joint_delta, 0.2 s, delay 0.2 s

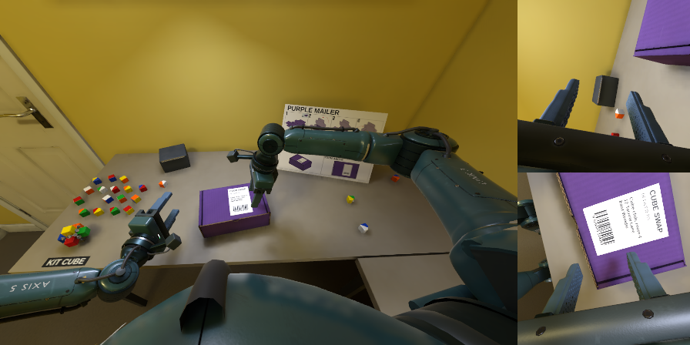R joints 78 35 -87 102 84 -76 -19, 450 -77 147, 2 23 -97, 100 -8 0, 56. L joints 73 56 -124 125 -44 -65 32, 465 171 152, 94 -28 -16, -17 0 -99, 59. Torso joints 422. Base. Head -13 43. Camera 110 -18 574, 71 -16 -69, -22 -98 0

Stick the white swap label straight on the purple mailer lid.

R478695539571591546455504 L499500500500500500500500 B500500500
